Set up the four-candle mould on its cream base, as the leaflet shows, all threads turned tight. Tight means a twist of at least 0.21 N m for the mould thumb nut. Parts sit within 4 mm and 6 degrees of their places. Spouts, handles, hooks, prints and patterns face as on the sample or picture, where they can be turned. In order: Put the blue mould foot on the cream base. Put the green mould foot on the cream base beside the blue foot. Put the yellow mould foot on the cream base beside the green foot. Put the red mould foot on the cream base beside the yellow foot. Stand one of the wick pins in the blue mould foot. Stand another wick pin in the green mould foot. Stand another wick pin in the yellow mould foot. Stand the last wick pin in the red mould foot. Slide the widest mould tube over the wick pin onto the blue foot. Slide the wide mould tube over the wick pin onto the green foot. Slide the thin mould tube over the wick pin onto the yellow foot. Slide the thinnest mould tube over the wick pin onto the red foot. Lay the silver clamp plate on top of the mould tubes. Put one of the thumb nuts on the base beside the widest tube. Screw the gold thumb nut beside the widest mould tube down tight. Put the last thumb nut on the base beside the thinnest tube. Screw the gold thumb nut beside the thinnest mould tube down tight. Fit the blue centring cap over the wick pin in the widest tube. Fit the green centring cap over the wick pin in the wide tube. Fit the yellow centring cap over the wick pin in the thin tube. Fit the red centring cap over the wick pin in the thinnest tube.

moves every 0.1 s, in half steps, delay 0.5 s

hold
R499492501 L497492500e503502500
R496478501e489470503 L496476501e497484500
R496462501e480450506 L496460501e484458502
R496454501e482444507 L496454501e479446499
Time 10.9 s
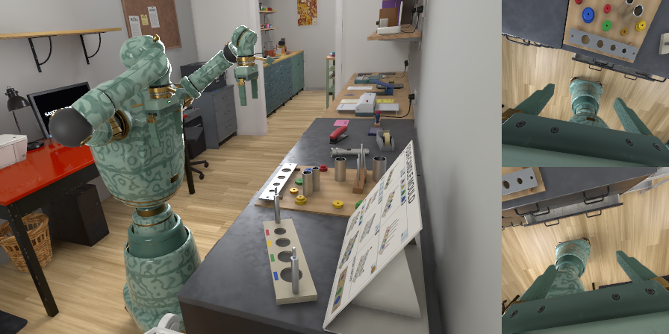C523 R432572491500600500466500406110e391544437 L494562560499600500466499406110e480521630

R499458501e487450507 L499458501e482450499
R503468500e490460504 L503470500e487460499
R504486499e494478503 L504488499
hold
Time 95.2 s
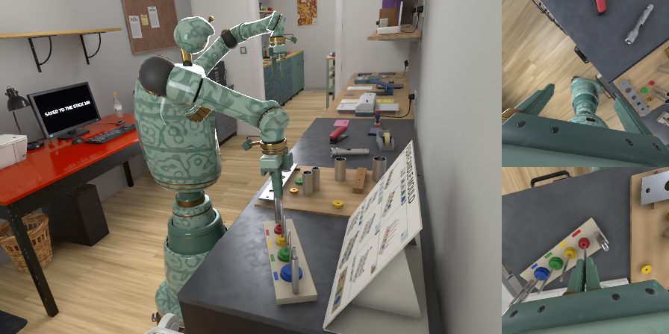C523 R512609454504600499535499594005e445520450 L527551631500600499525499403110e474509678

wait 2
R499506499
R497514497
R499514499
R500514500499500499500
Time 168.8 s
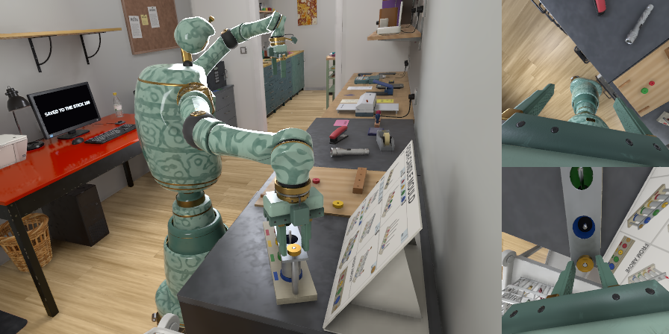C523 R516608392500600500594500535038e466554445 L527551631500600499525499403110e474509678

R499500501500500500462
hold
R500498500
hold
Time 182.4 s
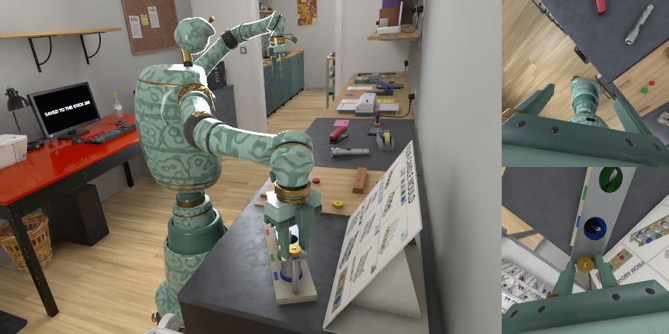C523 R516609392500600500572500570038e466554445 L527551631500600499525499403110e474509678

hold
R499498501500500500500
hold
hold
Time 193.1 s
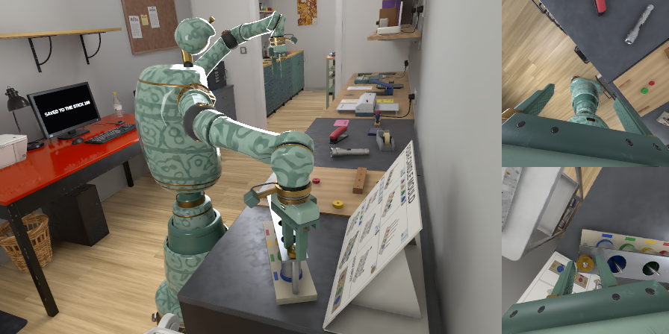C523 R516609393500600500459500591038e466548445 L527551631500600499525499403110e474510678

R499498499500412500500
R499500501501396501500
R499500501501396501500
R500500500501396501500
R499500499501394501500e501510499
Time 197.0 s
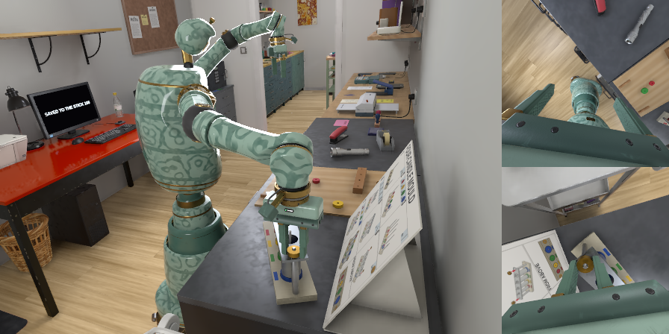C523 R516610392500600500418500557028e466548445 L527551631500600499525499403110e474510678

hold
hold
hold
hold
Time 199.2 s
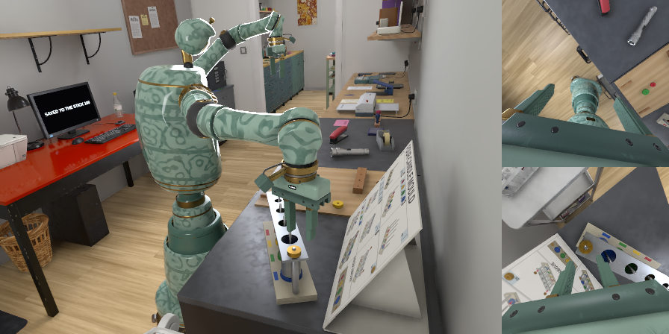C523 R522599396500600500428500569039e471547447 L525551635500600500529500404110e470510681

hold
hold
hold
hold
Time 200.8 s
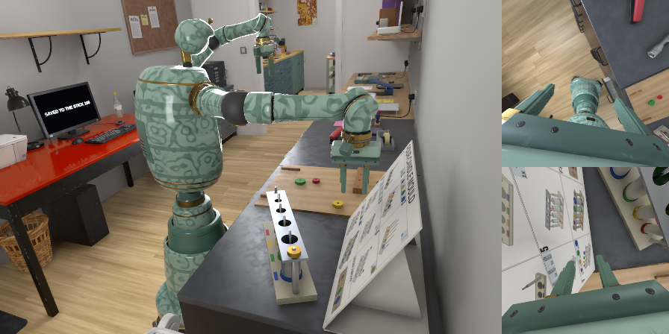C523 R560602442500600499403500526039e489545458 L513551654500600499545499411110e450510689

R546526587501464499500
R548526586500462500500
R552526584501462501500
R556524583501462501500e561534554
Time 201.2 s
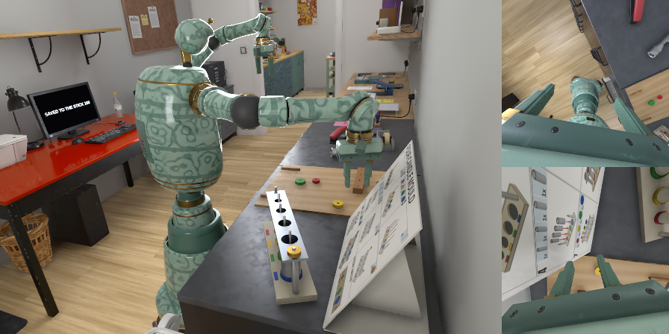C523 R568607463500600499400500497042e496549461 L513551654500600499545499411110e450510689

R560524579500464500500
R562524577500464497500
R562526577501462499500
R563528576500462500503
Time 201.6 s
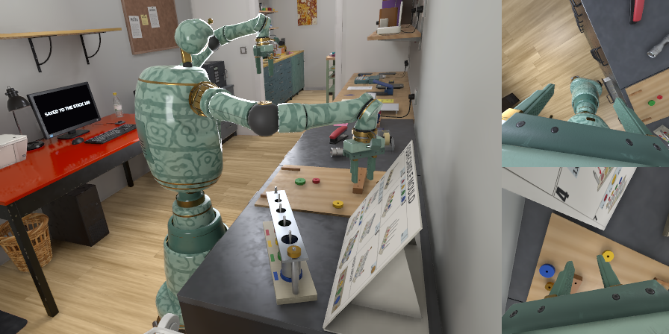C523 R580614484500600500406500465042e511559470 L513551654500600499545499411110e450510689

R557532567499468499500
R544536555500474497500
R524532529500486497500
R509524508
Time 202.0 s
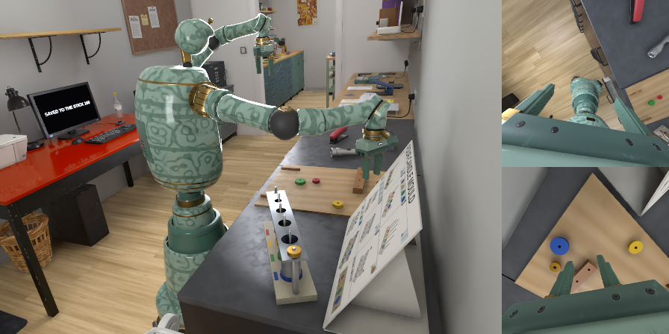C523 R593619502500600500420500441042e525566486 L513551654500600499545499411110e450510689

R500514497500500500500
hold
hold
R500498500
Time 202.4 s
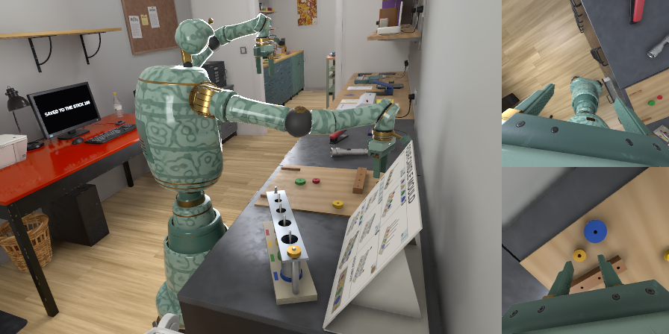C523 R604626516500600500435500424045e533569503 L513551654500600499545499411110e450510689

hold
hold
R500504500500510500500
R499510501499520499500
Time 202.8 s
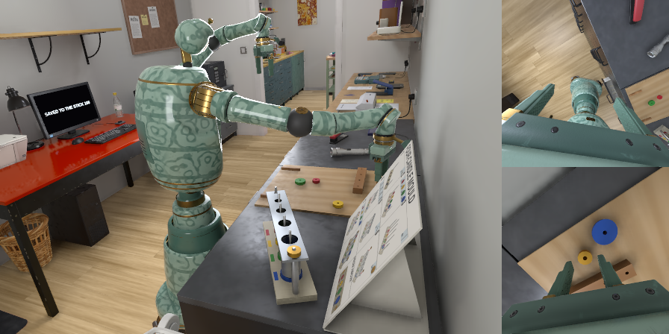C523 R605629516500600500435500424045e533570504 L513551654500600499545499411110e450510689

R499516501499520499500
R499520499500514500500
R499522499500508500500
R499518499
R500510500
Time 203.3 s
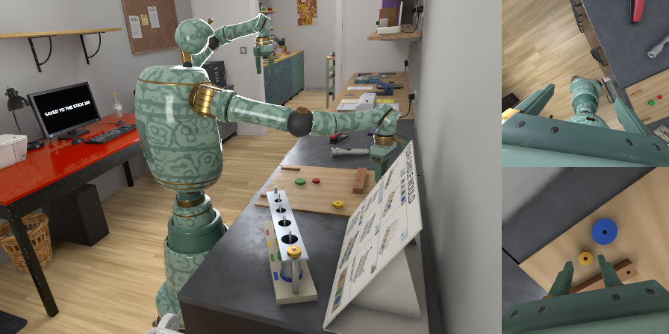C523 R605630516500600500431500427045e533570504 L513551654500600499545499411110e450510689

hold
hold
R499498499500500500460
R499498499500500500460
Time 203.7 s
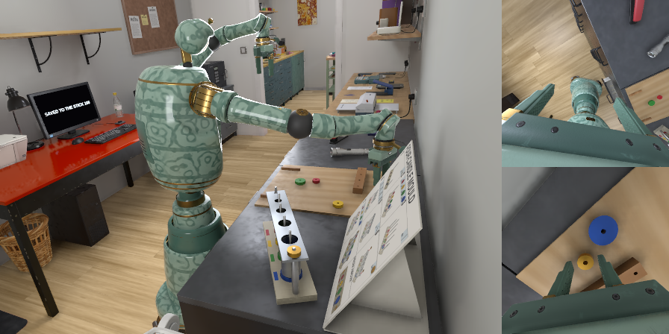C523 R605635516500600499425500434045e533572505 L513551654500600499545499411110e450510689

R497498500500500500463
hold
hold
hold
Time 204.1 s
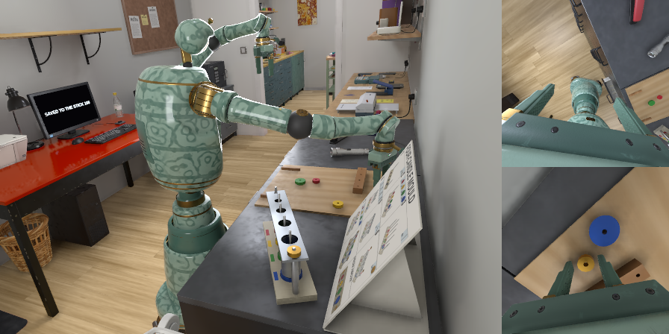C523 R605635516500600499425500434037e533573506 L513551654500600499545499411110e450510689

hold
R500498500
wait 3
R500480500
R496462499501498499500
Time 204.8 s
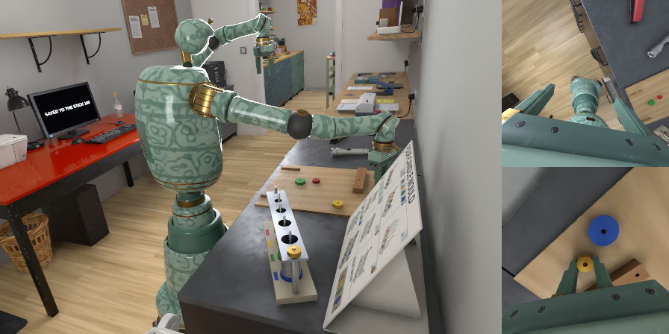C523 R605635516500600499425500434028e533573505 L513551654500600499545499411110e450510689

R480452489501490499500
R460454478501482501500
R442462468501474501500
R430470463500466503500
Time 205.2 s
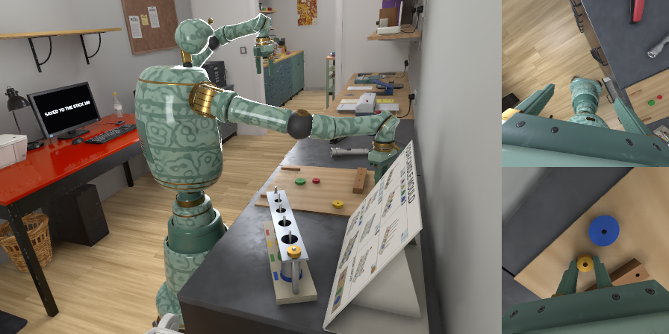C523 R605635516500600499425499434028e533573505 L513551654500600499545499411110e450510689

R426472461500464503500
R425474460501464501500
R425474460501464501500
R425474460501464504500
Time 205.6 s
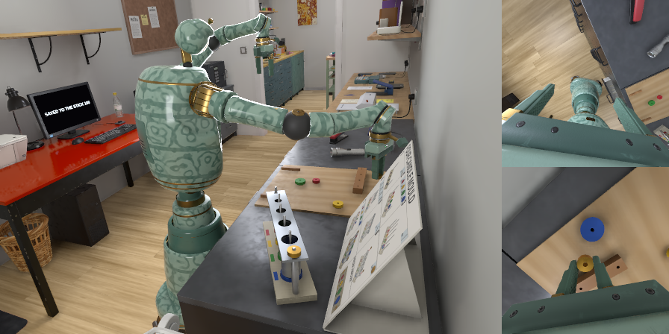C523 R597625512501600500434501425028e527569491 L513551654500600499545499411110e450510689

R425474460501464504500
R425474460501464501500
R425474460501464501500
R426474461500464503500
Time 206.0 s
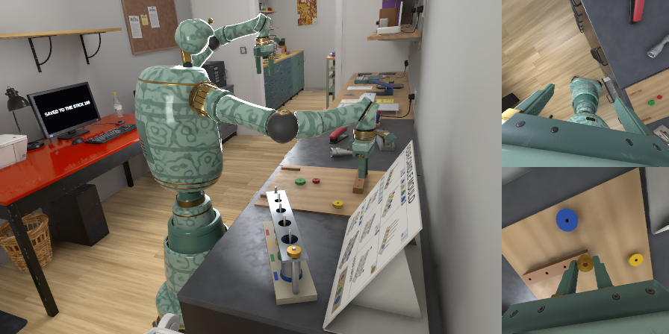C523 R583620504501600500454500411028e518565477 L513551654500600499545499411110e450510689

R426474461500464503500e429450470
R425474460501464501500e425456474
R426474458501464501500
R426474458500464503500
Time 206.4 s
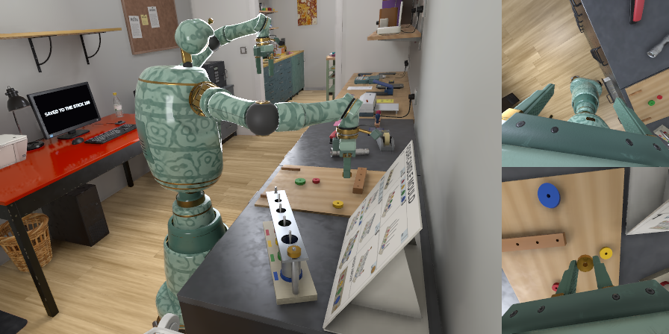C523 R565614494501600500482500402028e500551463 L513551654500600499545499411110e450510689

R426474458500464503500
R425474460501464501500
R426474461501464501500e414484494
R425474460501464501500e412492498
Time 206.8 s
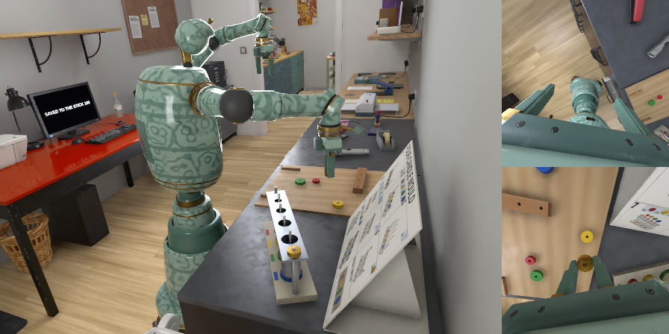C523 R550608486501600500509500400028e484541457 L513551654500600499545499411110e451510689

R426474458501464501500e412494504
R427476460499464501500e417498508
R433488465499468501500e427506509
R446500469501474501500e441512509
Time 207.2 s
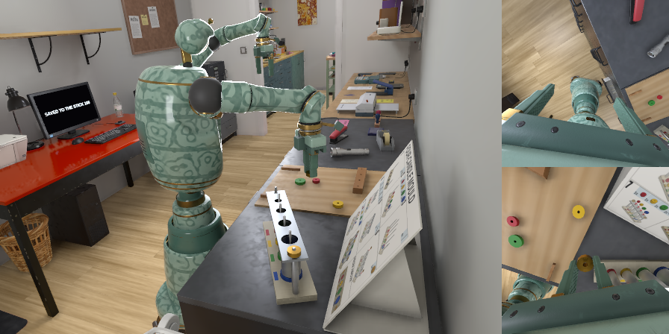C523 R534603477500600500536500407028e465534455 L513551654500600499545499411110e451510689

R467510482501484501500e468512505
R489514494e492510500
R499510499
hold
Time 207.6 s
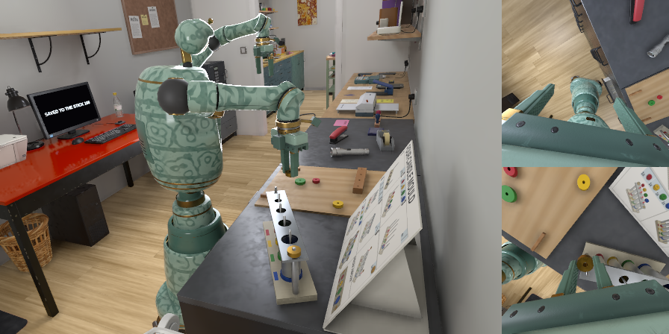C523 R518599469501600500559499419028e447534457 L513551654500600499545499411110e450510689

hold
hold
hold
hold
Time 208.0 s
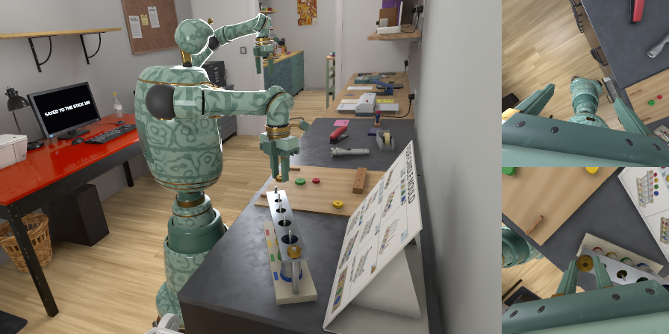C523 R514601467500600500564500423028e443536457 L513551654500600499545499411110e450510689

hold
R489502494
R477506492
R479508493
R487508496
R496510499
R499510499
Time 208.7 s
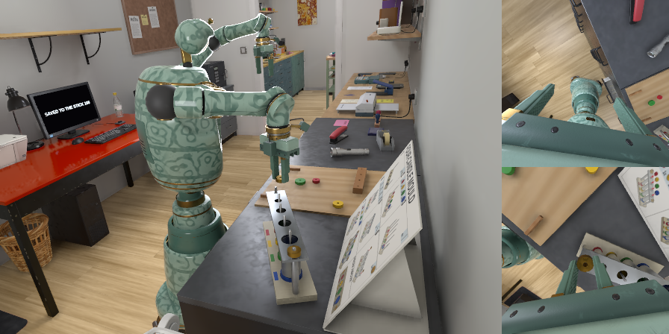C523 R514601466500600500564500423028e442537457 L513551654500600499545499411110e450510689

R499512499
R500514500
R499516501
R499516501
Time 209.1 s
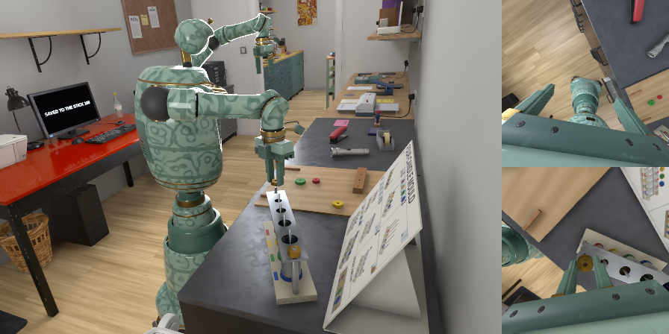C523 R510603465500600500564500423028e439538458 L512551654500600499545499411110e450510689

R500510500
hold
hold
hold
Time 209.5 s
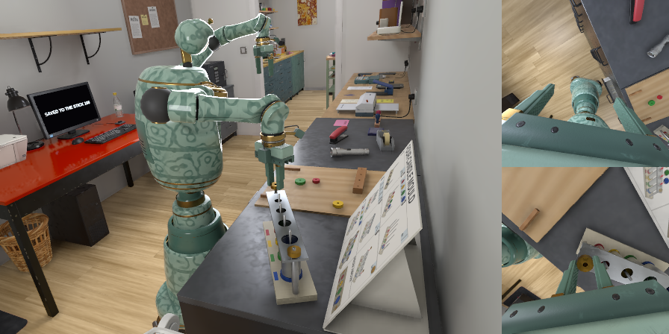C523 R510606465500600500564500423028e439539458 L513551654500600499545499411110e450510689

R500502500500542500500e501492501
R500502500499582499500
R500502500499598499500e509464506
R500502500499600499500
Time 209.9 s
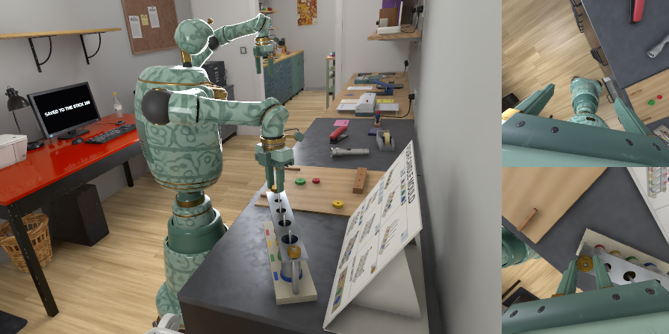C523 R510608465500600500564500423028e439540457 L512551654500600499545499411110e450510689

R500502500499600499500e513462507
R500500500499600499500
R501500499499600499500e516462510
R501500499499598501500
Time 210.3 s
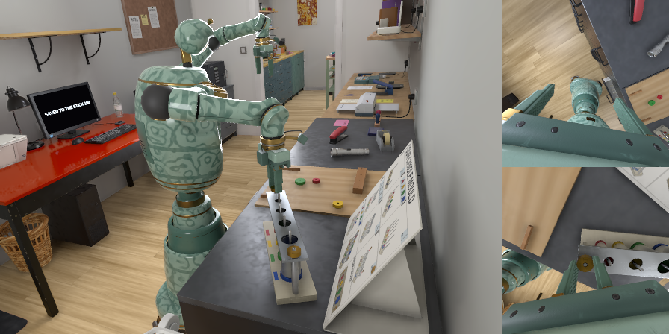C523 R510608465500600500521500402028e440535458 L512551654500600499545499411110e450510689

R501500499497598500500e519462513
R501500499497598500500
R500500497499598499500
R500498497499598499500e521460515
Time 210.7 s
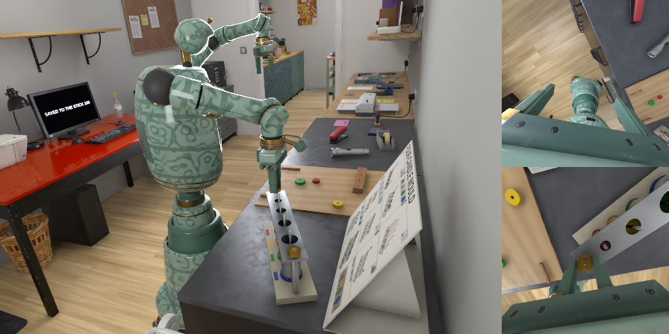C523 R510608465500600500457500410028e442528460 L512551654500600499545499411110e450510689

R500498497497598500500
R499498499497592500510e524464518
R499498499499556499500
R500498500499520499500
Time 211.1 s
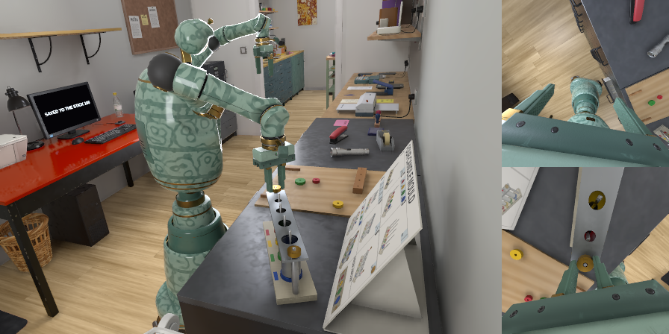C523 R510608465500600500407500463028e446520462 L512551654500600499545499411110e451510689

hold
hold
hold
R499500499501452501500
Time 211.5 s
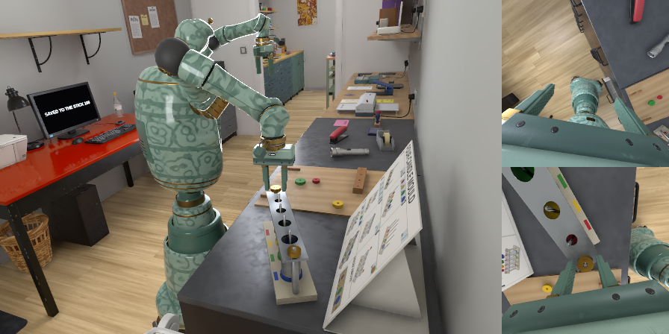C523 R510608465500600500405500532038e451510466 L513551654500600499545499411110e451510689

R499500499501406501500e477538480
R500500500501392501500
R500500500501392501500e474546480
R500500500501392501500
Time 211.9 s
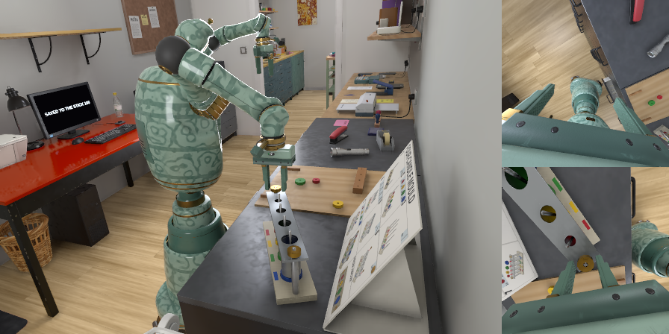C523 R510608465500600500406500534038e452510467 L513551654500600499545499411110e450510689

R499500501500392500500e479546485
R497500500500390500500
R499500499501392501500e484544487
R500500500500392503500
